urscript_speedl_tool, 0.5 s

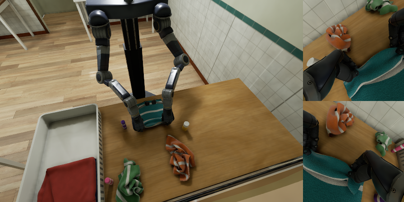R -70 907 430, 15 98 13, 26 9 -96, 2, tips 18 32 124, 21 48 125, 3 49 126, -13 47 122, -28 49 109. L 79 908 470, -19 98 4, -26 -9 96, 1, tips 16 -31 124, 20 -47 125, 2 -48 125, -13 -47 122, -28 -49 109. Base. Camera 1733, -1 80 59, 100 1 0

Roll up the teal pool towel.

speedl(in_tool([0.007, -0.031, -0.039, -0.46, -0.01, -0.08]), a=5) # right
rq_move(255) # right
set_thumb([0.000, 0.000, 0.000]) # right
set_index([0.000, 0.000, 0.000]) # right
set_middle([-0.001, -0.002, -0.001]) # right
set_ring([0.000, 0.000, 0.000]) # right
set_little([0.000, 0.000, 0.000]) # right
speedl(in_tool([0.005, 0.030, -0.040, 0.46, 0.00, 0.08]), a=5) # left
rq_move(255) # left
set_thumb([0.000, 0.000, 0.000]) # left
set_index([0.000, 0.000, 0.000]) # left
set_middle([0.000, 0.000, 0.000]) # left
set_ring([0.000, 0.000, 0.000]) # left
set_little([0.000, 0.000, 0.000]) # left
set_base([0.000, 0.000, 0.000])
